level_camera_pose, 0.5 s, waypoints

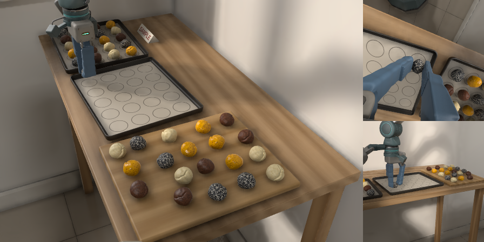R -263 515 938, -1 100 -1, -49 1 87, 25. Camera 555, 0 59 80, 100 0 0
R434629484499600499451501587025

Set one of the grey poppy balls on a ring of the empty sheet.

R434633484499600499452500588038
